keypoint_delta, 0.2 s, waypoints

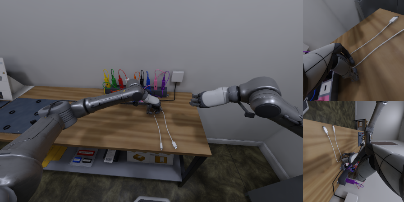R 217 369 396, -20 67 71, -96 0 -27, 14, tips 15 29 134, 16 72 136, 7 47 80, -11 43 71. L 14 548 479, 0 100 -1, -100 0 -10, 6, tips 17 -35 122, 19 -67 124, 7 -47 80, -11 -43 72. Base. Head 4 42. Camera 554, 0 67 74, 100 0 0

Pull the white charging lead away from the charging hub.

R500500500504500501496500499t500500500i500500500m500500500r500500500 L500505499495499501504499502t500500500i500500500m500500500r500500500 B500500500 E500500
